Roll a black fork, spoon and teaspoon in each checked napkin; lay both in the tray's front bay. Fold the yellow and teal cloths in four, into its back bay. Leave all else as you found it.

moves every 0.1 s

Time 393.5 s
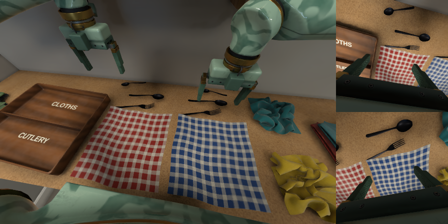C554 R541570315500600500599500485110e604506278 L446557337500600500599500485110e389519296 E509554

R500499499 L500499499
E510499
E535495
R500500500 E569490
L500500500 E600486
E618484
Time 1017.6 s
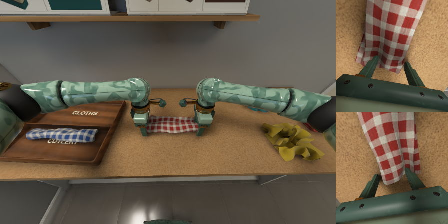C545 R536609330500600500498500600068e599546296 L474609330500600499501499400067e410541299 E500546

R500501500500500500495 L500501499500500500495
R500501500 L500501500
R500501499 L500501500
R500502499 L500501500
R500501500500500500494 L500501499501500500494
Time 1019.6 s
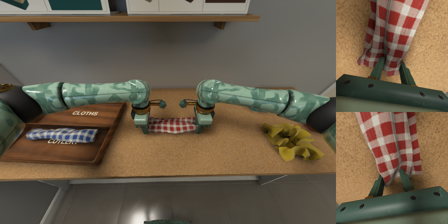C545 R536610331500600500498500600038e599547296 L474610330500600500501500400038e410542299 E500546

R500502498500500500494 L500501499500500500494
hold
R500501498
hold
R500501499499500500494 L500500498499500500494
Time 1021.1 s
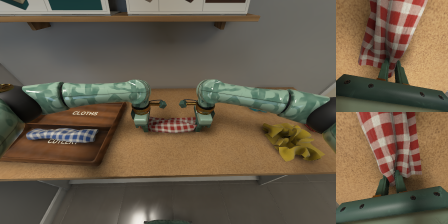C545 R536609331500600500498500600016e599547296 L474610330500600500501500400015e410542299 E500546

hold
R500501499499500500493 L500500499500500500495
hold
L500501499
hold
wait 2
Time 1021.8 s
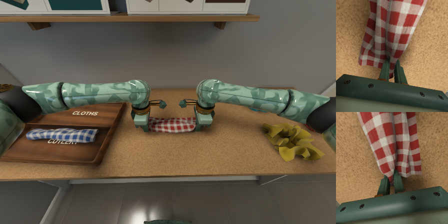C545 R536609331500600500498500600011e599547296 L474610330500600500501500400012e410542299 E500546

R500501499500500500496 L500501500499500500495
hold
L500501499
R500502500
L500501499500500500496
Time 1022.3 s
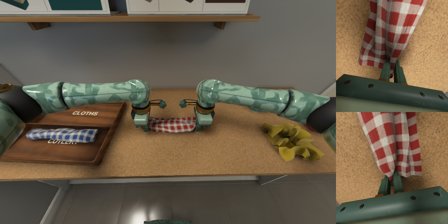C545 R536609331500600500499500600009e599547296 L474610330500600500501500400010e410542299 E500546

R500501499500500500497
R500501499500500500497
R500501500500500500497 L500501499500500500497
L500501499500500500497
hold
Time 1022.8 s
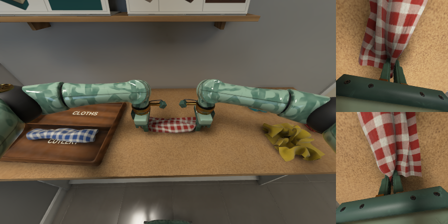C545 R536609331500600500499500600008e599547296 L475610330500600500501500400009e410542299 E500546

R500502499500500500497
hold
R500501499
hold
hold
hold
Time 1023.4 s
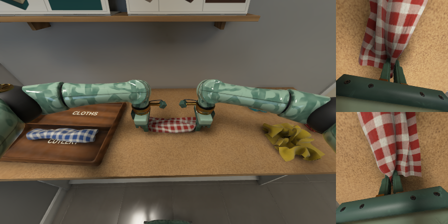C545 R536609331500600500499500600007e599547296 L475610330500600500501500400009e410542299 E500546

R500499499 L500498499
R500497499 L500495500
R501494499 L499493500499500500497
R501492499 L499491500
R501492499 L500490500500500500497
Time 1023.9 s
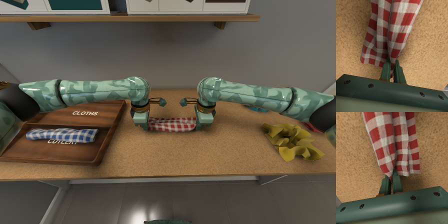C545 R536607330500600500499500600006e599545295 L474607330500600499501499400009e410540299 E500546

R500491499 L500490499
R500490500 L499491499
R500490500 L499490500
R501491499 L500490500
R501491499 L500490500
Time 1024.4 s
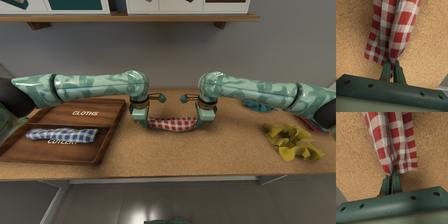C545 R536603330500600500499500600004e600543295 L475602330500600499501499400009e410537299 E500546

R500490500500500500497 L499491499
R500490500 L499492499
R500491499 L499492499
R501493499 L500493500
hold
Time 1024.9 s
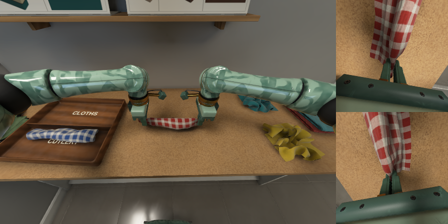C545 R536598330500600500499500600003e600540296 L474598330500600499501499400009e409535299 E500546

R500498500
L499499499
hold
hold
hold
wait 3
